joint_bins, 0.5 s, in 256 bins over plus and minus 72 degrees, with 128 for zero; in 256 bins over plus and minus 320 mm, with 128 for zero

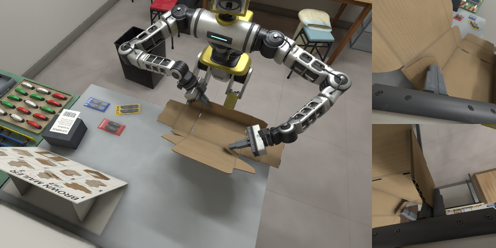R joints 71 31 -77 120 -98 57 -7, 340 65 855, -2 69 -72, -100 -3 0, 3. L joints 72 75 -85 101 -39 37 -70, 489 231 853, 41 -78 -47, -89 -47 1, 0. Torso joints 286. Base. Camera 957 233 1630, -51 -23 -83, -44 90 2

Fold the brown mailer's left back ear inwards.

128 128 128 128 128 128 128 0 133 136 124 133 131 131 126 0 128 128 128 128
